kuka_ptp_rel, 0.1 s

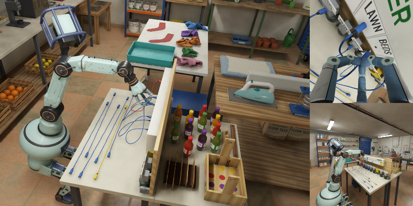R joints -3 1 76 -4 53 66, 610 19 227, 58 -1 -81, 39 -87 29, 0, tips 0 -9 134, 4 3 131, -8 7 134. Torso joints 30. Base. Camera 792 -1214 1165, -9 79 -60, 98 17 8

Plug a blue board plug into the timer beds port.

PTP_REL {A1 -0.29, A2 0.13, A3 0.11, A4 -0.84, A5 -1.20, A6 1.12}
GRIP(0.0)
